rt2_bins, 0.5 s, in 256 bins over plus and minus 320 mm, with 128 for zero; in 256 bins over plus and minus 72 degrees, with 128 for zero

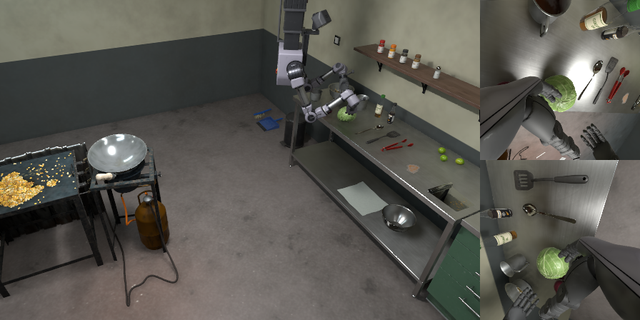R 509 -115 331, 4 99 -12, 20 -13 -97, 94, tips 15 -8 124, 25 101 125, 5 101 125, -16 101 122, -39 99 105. L 507 114 336, 2 -99 -12, -21 -12 97, 93, tips 15 8 124, 25 -101 126, 5 -101 125, -16 -101 122, -39 -98 105. Base. Camera -133 -2630 1595, -7 80 -59, 100 10 1

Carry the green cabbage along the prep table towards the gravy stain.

0 128 128 128 128 128 128 5 128 128 128 128 128 128 128 128 128 128 128 128 128 128 128 128 128 128 128 128 128 7 128 128 128 128 128 128 128 128 128 128 128 128 128 128 128 113 164 113
